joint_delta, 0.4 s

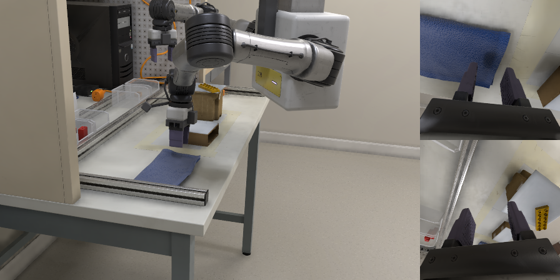R joints 115 78 -101 130 -77 97 -47, 363 -357 216, 0 0 -100, -99 -17 0, 54. L joints 106 24 -121 124 86 -68 67, 392 91 53, 6 10 -99, -51 -85 -12, 40. Torso joints 301. Base. Camera 650 1328 521, -26 -90 -34, -96 26 3

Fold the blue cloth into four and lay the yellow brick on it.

R502499501499502502500500 L475482474488461518522500 T498
